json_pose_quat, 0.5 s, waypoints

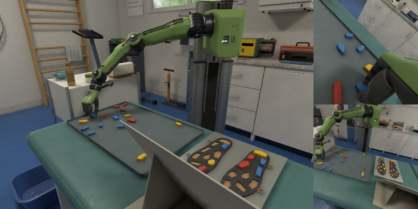R 177 -747 20, 0 1 -100, 88 -47 0, 9, tips 15 29 124, 15 62 126, 6 44 75, -10 40 66. Base. Camera 1166 -461 452, -93 6 -36, 7 100 -2
{"arm": {"position": [0.177, -0.747, 0.020], "rotation": [0.002, -0.859, -0.512, -0.003], "gripper": 0.009, "thumb": [0.015, 0.029, 0.124], "index": [0.015, 0.062, 0.126], "middle": [0.006, 0.044, 0.075], "ring": [-0.010, 0.040, 0.066]}, "base": [0.000, 0.000, 0.000]}

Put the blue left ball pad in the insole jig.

{"arm": {"rotation": [0.003, -0.858, -0.513, -0.004], "gripper": 0.000, "thumb": [0.017, 0.041, 0.121], "index": [0.018, 0.049, 0.122], "middle": [0.006, 0.044, 0.072], "ring": [-0.010, 0.040, 0.063]}}
